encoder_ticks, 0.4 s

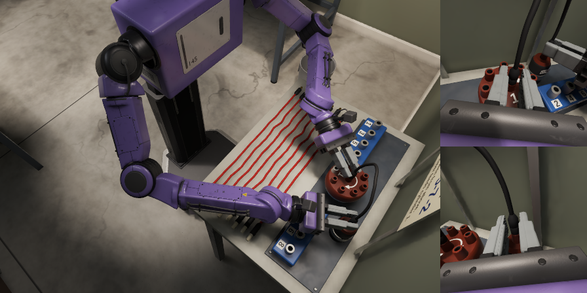R joints 41 32 128 81 28 6 20, 716 -98 128, 84 54 -9, 54 -84 0, 21. L joints 49 31 115 100 -12 53 45, 645 21 131, 87 -35 -35, -38 -93 1, 21. Torso joints 783. Base. Camera 645 -455 867, -37 34 -86, 73 69 -4
2520,2417,3508,2969,2364,2116,2272,21,2602,2399,3351,3190,1915,2651,2559,21,783,0,0,2048

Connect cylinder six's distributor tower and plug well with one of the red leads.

2510,2575,3487,3142,2439,2179,2252,21,2616,2524,3342,3351,2005,2712,2514,21,783,0,0,2048
